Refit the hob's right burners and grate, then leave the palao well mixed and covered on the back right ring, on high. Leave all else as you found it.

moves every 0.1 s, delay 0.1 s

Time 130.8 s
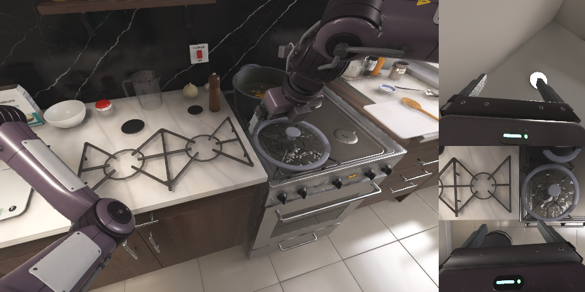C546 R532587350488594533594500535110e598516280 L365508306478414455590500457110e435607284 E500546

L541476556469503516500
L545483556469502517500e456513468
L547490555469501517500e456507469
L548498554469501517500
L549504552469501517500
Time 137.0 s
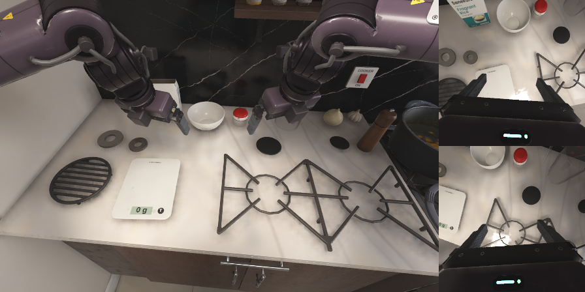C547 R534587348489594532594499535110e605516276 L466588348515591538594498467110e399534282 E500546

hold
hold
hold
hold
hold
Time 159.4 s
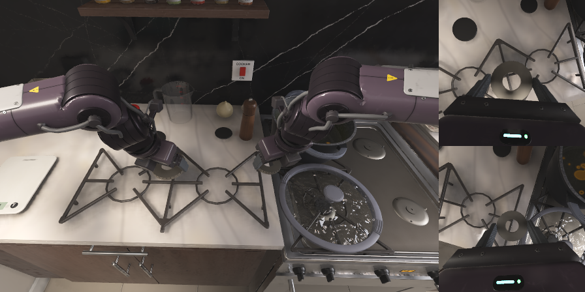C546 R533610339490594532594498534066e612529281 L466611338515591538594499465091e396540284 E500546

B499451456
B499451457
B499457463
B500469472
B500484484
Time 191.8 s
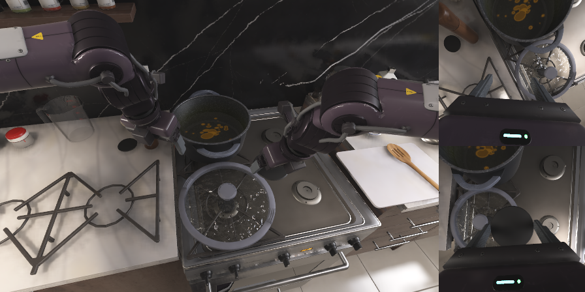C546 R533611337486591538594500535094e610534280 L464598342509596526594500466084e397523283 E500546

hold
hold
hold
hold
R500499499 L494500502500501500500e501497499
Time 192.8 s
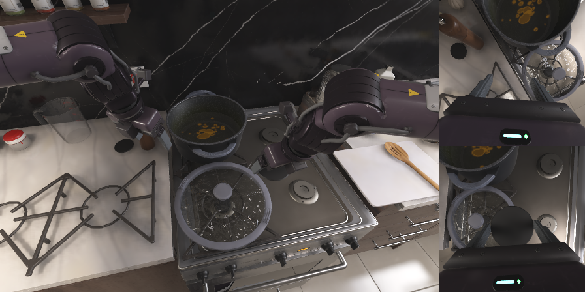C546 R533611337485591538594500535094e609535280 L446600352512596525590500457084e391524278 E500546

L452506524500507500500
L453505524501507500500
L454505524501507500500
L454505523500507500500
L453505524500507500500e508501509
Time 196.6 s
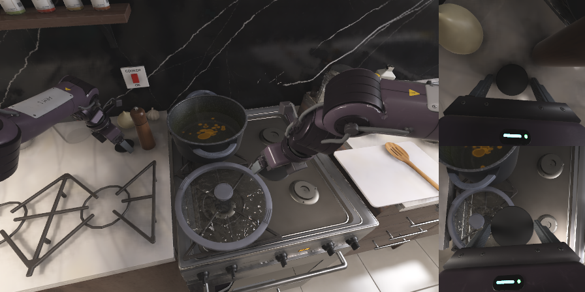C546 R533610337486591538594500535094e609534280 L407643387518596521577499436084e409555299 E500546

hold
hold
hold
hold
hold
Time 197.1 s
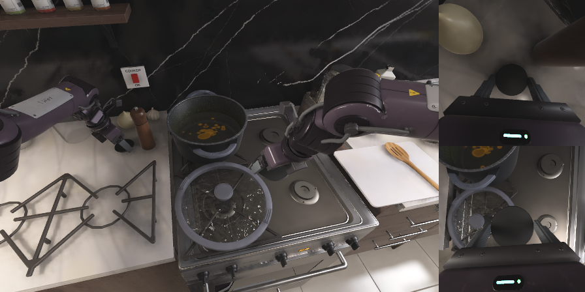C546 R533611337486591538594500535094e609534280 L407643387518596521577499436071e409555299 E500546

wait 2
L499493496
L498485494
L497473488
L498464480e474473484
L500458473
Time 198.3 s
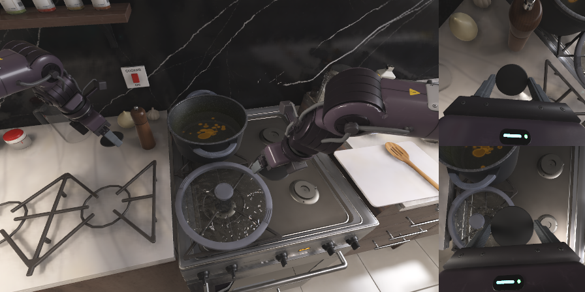C546 R533610337486591538594500535094e609534280 L416615366517596523581500441071e385538278 E500546

L546493472499493500500e498497497
L546494472499492500500e501496500
L546495472500492500500e503498503
L546494473500492500500e507498508
L546494472500492500500e511494511
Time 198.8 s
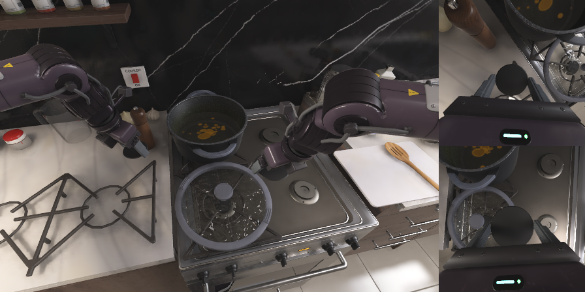C546 R533611337486591538594500535094e609534280 L441612351513596525589500454071e385536277 E500546

L544495472500492500500e513494513
L542495475500493499500e516494515
L537496477500494499500e516493514
L526497483500496500500
L515498490500497500500
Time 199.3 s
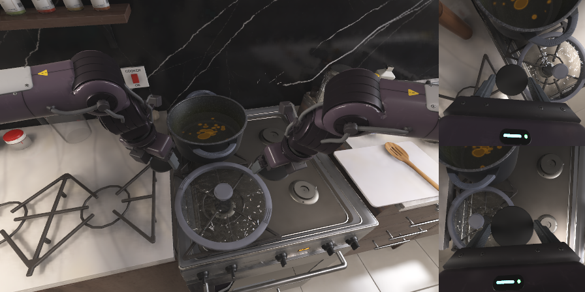C546 R533611337486591538594500535094e609534280 L461611339510596527594500465071e392532284 E500546

L507498495
hold
hold
hold
hold
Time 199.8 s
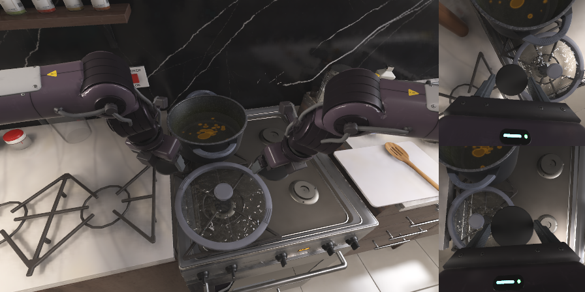C546 R533611337486591538594500535094e609534280 L463610338510596526594500467071e393532284 E500546

hold
hold
L499499500
hold
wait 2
B499496502
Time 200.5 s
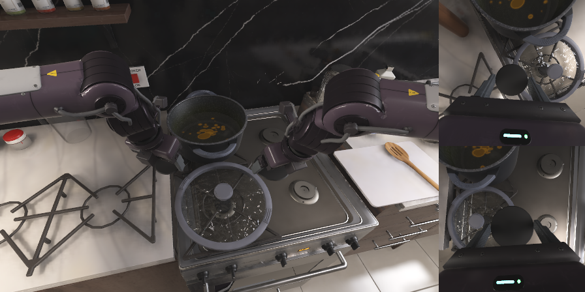C546 R533611337486591538594500535094e609534280 L463610338510596526594500467071e393532284 E500546

B498485508
L501499498 B496471516
B494459523
B493453526
B493454526
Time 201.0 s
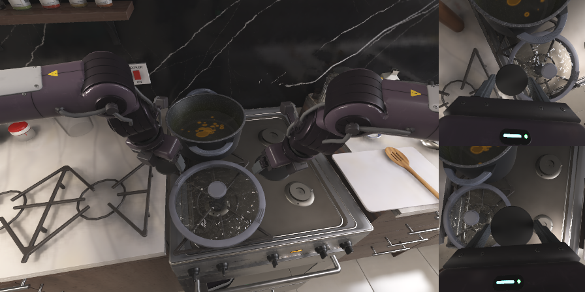C546 R533611337485591538594500535094e607535279 L463610338509596527594500466071e391532286 E500546

B494461522
B496474516
B498488508
B500492506
B501482511
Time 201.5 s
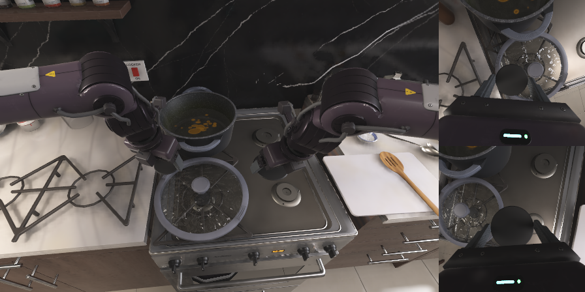C546 R532610337486591538594500535094e609534280 L463611338510596526594499467071e393532284 E500546

B502467520
B502456525
B501453527
B501456525
B501466519
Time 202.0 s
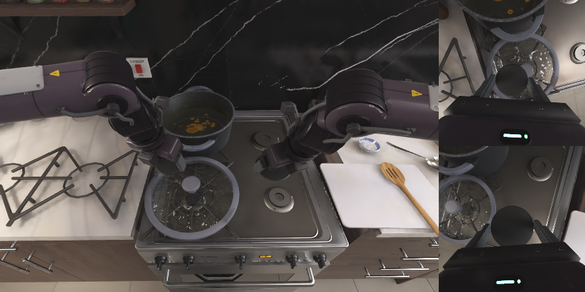C546 R532611337485591538594501535094e605535279 L462610338509596527594501467071e389532286 E500546

B501481512
B501492506
B500489508
B499475516
B499461523
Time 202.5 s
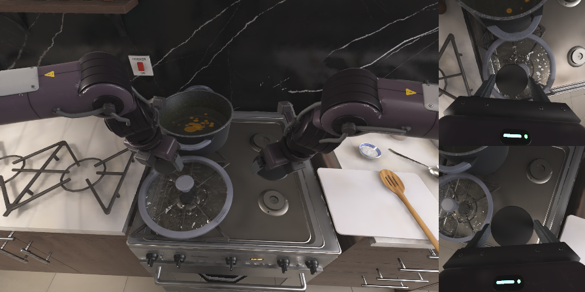C546 R534610337487591538594499535094e613534280 L464611338511596526594499467071e396532284 E500546

B499454526
B498454526
B498461523
B499474516
B500490507
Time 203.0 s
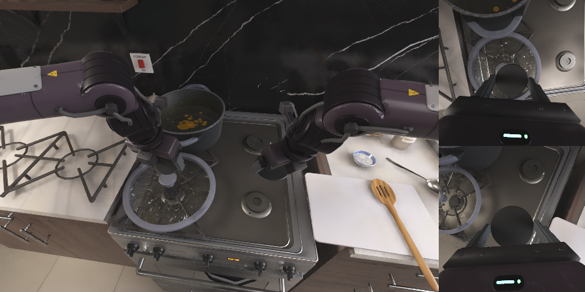C546 R532611337485591538594501535094e606534281 L462610338509596527594501467071e389532284 E500546

hold
hold
hold
hold
hold
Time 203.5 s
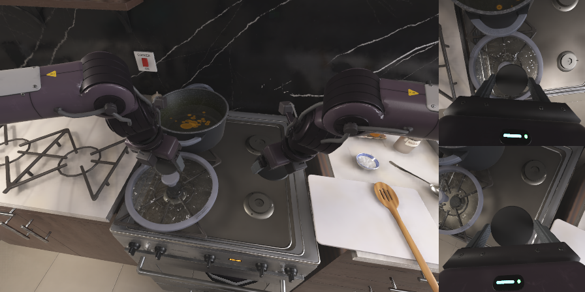C546 R533611337486591538594500535094e609534280 L463610338510596526594500467071e393532284 E500546

hold
hold
hold
hold
R501500504 L506500498500501500500
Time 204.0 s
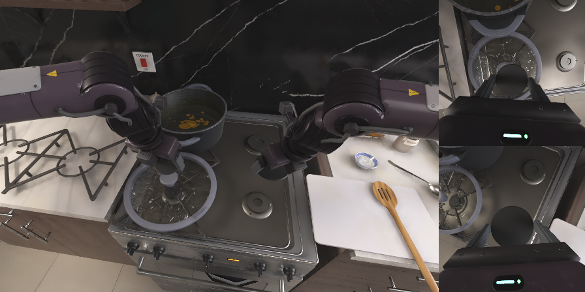C546 R533611337486591538594500535094e609534280 L463610338510596526594500466071e393532284 E500546

R503501512 L514501496500502500500
R504503523 L526503495500504500500
R505505534 L536506493500507500500
R506506542 L544507492500508500500
R506506546e483502517 L549507491500509500500e537498522
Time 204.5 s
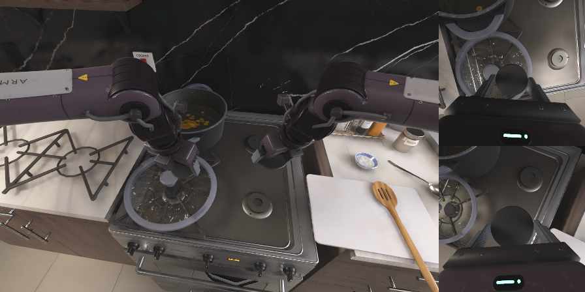C546 R535613352486591538594500535094e605537285 L479613336512596525591500458071e403532292 E500546

R506506547501501500500e480501518 L550508490500509500500e540498520
R506506547e478504519 L549507490501509500500e540502518
R506506547e475506520 L549507490501509500500e541504516
R506507548e471507521 L549508491500509499500e542505513
R506512546e468511521 L548512492500509499500e542508511
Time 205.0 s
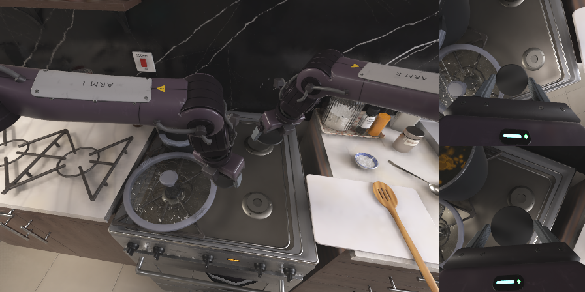C546 R538618380486591538594501534094e592538295 L507618331516596523582500443071e426533302 E500546

R504516543e466514521 L544516493500508500500e541509508
R502521535 L536521495500506500500
R500524526 L527525498500504499500
R498528518 L519530501
R497531513 L512532503
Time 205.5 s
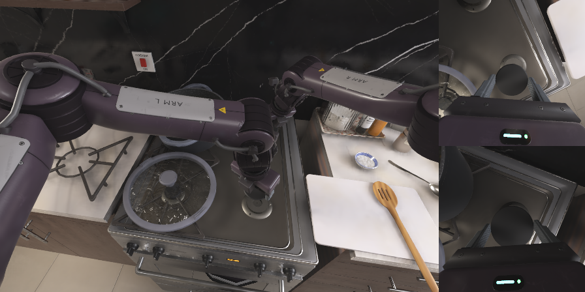C547 R539632398486591538594501534094e576548303 L526632330518596520576500435071e444540305 E500546

R497532509 L508533504501500500500
R497530506501501500500 L505531505
R497523503 L503523503e511512500
R497514501 L501515501e507508500
R498505499 L499506500
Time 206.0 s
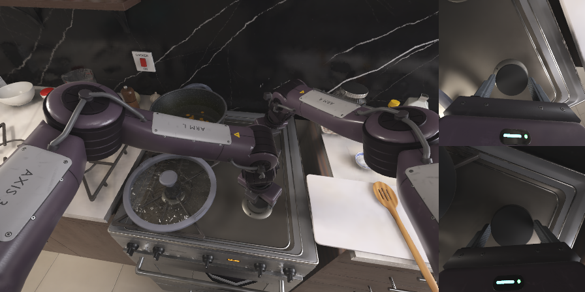C547 R538647402486591539594501533094e566559305 L529647332518596521576500435071e450550305 E500546

hold
hold
hold
hold
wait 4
R500497496 L498498498
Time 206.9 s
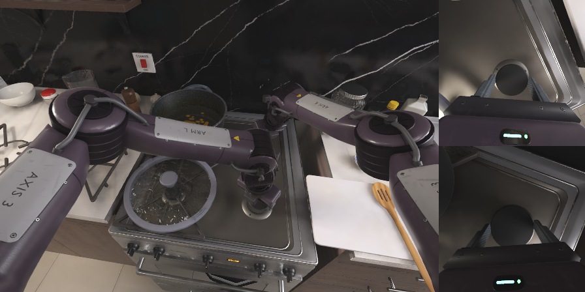C547 R538648403486591539594500533094e566560305 L529648332518596521576500435071e450550305 E500546

hold
L498499498
hold
hold
R500503495498500499500 L498502499498500502500
R500507493495500498500 L497505498495500504500
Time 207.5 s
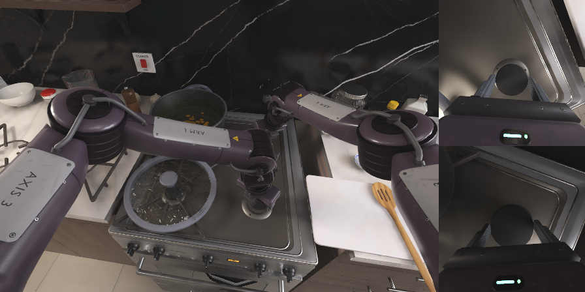C546 R539649402486592538594500533094e565560305 L529649332517597520576500435071e450551306 E500546

R500509493494500497500e466515502 L497507497494500505500
R499507495495500498500e465516501 L496507498495500505500
R498504496e473515499 L498506498497500503500
R499501496500500499500e483511498 L499504499
R500502496e486510498 L500502499
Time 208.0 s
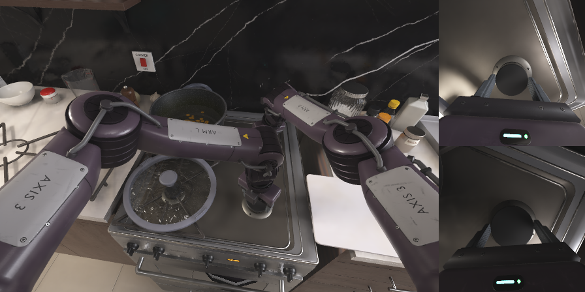C547 R538652401489594531594501533094e553565305 L528652332510599512576500435071e456552304 E500546

R499500497e485510498 L501501500
R499501497501500500500e492508498 L501501501501500498500
R499503497502500501500e505502500 L501501502503500497500
R502508493504500502500e527500500 L499502501506500496500
R501502493506500502500e539498498 L499502498507500494500
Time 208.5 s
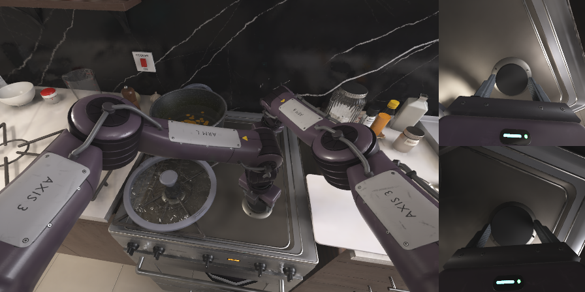C546 R538653403488593534594500533094e557565306 L529653333513598516576500435071e454553306 E500546

R501499494504500502500e526501498 L498501498504500496500
R499498497502500501500 L498500499501500499500
hold
hold
R499499497500500500512 L499500499501500500512
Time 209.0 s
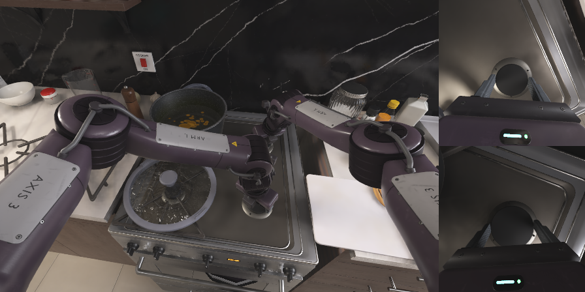C546 R538653402486591539594500533094e565565305 L528653332518596521576500435071e450553306 E500546

hold
hold
L499500499500500501500
R500499498
hold
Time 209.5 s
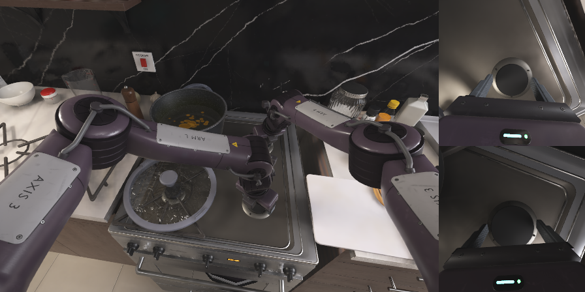C546 R538653402486591539594500533106e565565305 L528653332518596521576500435083e450553306 E500546

R499497497 L499498499
R499492497 L499492499
R500485497 L499485499
R500473496499500500500 L498473498e497484500
R501462494498501499500 L497461497501499499500e492476499
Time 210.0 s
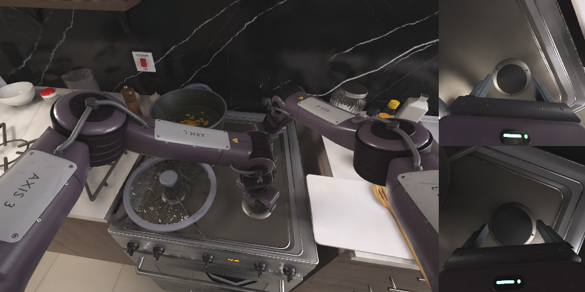C547 R538647401486591538594500533106e568561305 L528647332518596521576500435083e449549305 E500546

R501453491495503499500 L496453495502497498500e489473498
R502450488492505498500 L493450494502496499500
R499448486491505498500 L490448495503496499500
R495452482491505498460 L484451495503496498461
R485458476491505498500 L473458496503496498500
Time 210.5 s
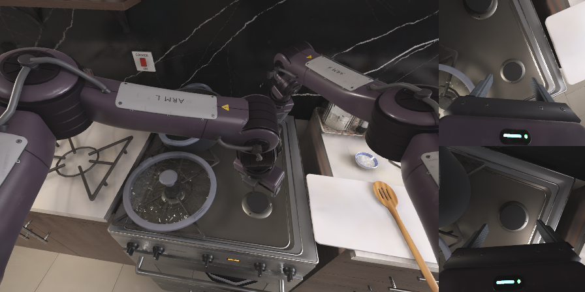C546 R538618395492596526597501524106e564546306 L522617330519594528580501441083e439534304 E500546

R474467470491505498500e478478500 L462467498502496499500e462483492
R464479465491505498500e478478499 L454478500502496499500e456488490
R460489463491505498500e476481498 L450487501503496498500e451497488
R459494463491505498500e473485497 L448491501503496498500e449501484
R460494464491505498500e470486496 L447491501503496499500e450501479
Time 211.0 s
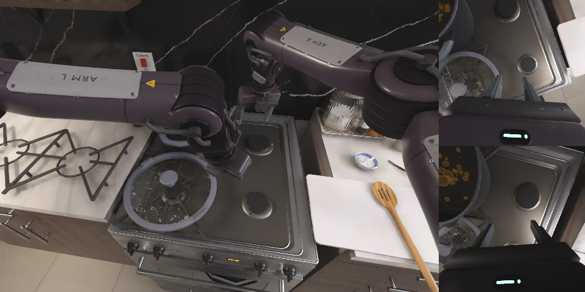C546 R518609377498599510599501515066e556534304 L496607331520592535585501447044e414529297 E500546

R464494467492504499500e469488496 L448492501503496499500e452503476
R469495471493504499500e471491495 L449492501502496499500e453506472
R478496478495503499500e476494496 L450491502502496499500e455508468
R487498486497501499500e483496497 L450490502503496499500e458510465
R496499493498501500500 L450491502503496499500e461512462
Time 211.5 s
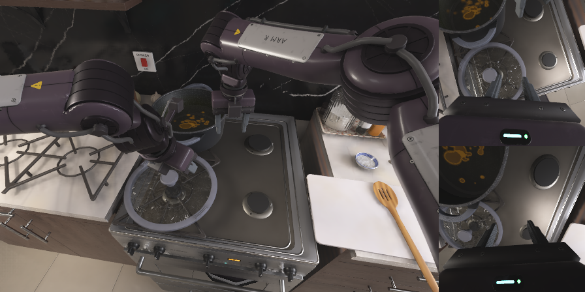C546 R505607366501600500600499509066e545528302 L468603332520589541589501454044e388533279 E500546

L450492502503496499500e465515459
L450491501503496499500e469517457
R502499498 L450491501503496499500e474518457
L450491501503496499500
L450491501502496499500
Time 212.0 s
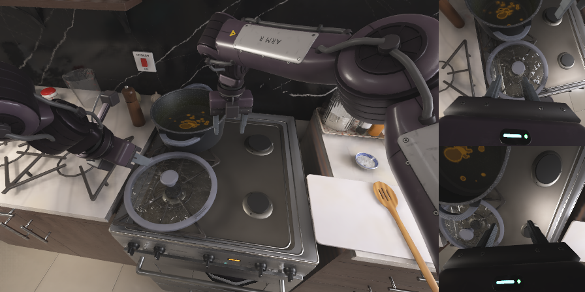C546 R505607366500600500600500509066e545528302 L442599333519586547592501460044e371542254 E500546

L450490502503496499500
L450490502503496499500
L450491502503496498500
L450491502503496498500
L454491501502496499500
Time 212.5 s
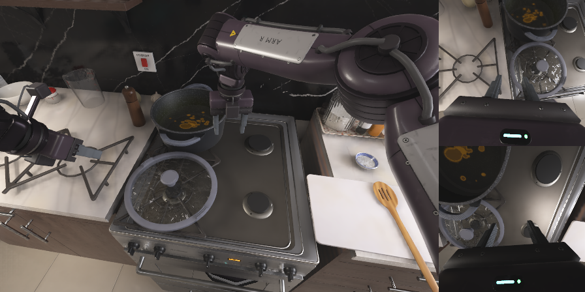C546 R505607366500600500600500509066e545528302 L413594335519583553594500467044e367553234 E500546

L460492501502496500500
L472494501502497500500
L484496500
L493498499
hold
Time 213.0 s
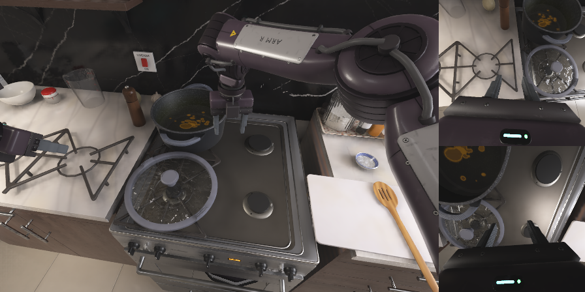C546 R505607366500600500600500509066e545528302 L399591335517581555595500470044e367555229 E500546

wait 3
R502500498 L502499499
R504500498 L503499499
L503499499
R502500498
hold
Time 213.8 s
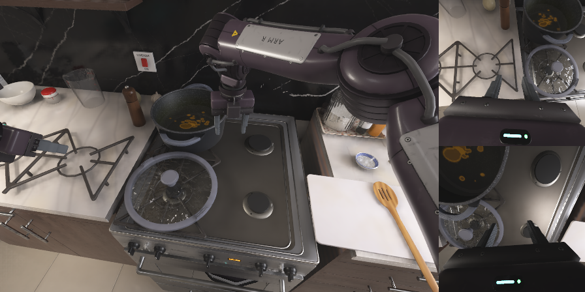C546 R506607367500600500600500509066e545528302 L399591335517582555596500470044e367555229 E500546

hold
B500502501
B502509509
B505521521
B507534532
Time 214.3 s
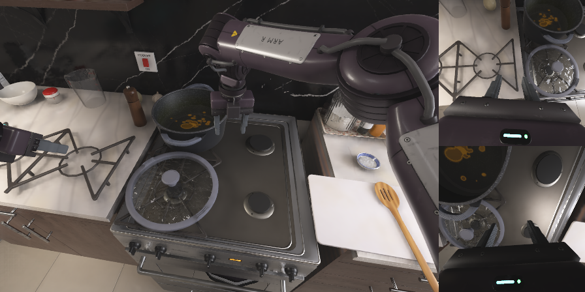C546 R505607367499600500600501509066e542528302 L398591336516582555596501470044e364555229 E500546

L494502500 B508542539
B508544542
B508540539
L505496497501500500500 B506532531
L509495497 B504520519
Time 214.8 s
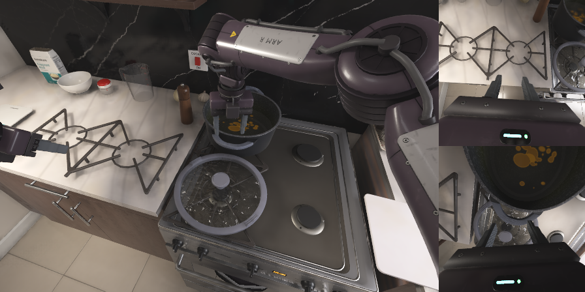C546 R506608366501600500600499509066e546527302 L400592335518581555596499471044e368555227 E500546

B502509508
B503508509
B508518519
B514531531
B517540539
